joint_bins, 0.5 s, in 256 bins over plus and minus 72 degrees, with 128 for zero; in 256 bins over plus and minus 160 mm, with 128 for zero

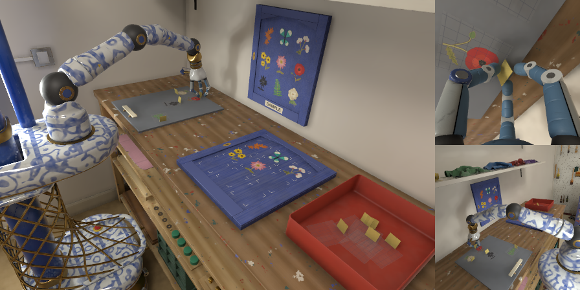R joints -15 63 -1 48 -2 58 16, 724 158 30, 21 1 -98, 98 -2 21, 24, tips 0 -20 147, 17 10 147, -17 10 147. Torso joints 494. Base. Camera -40 -1026 593, 51 68 -53, 81 -58 3

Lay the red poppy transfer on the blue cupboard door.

128 127 128 129 128 128 128 40 128 130 128 126 127 128 130 127 128 128 128 128 128
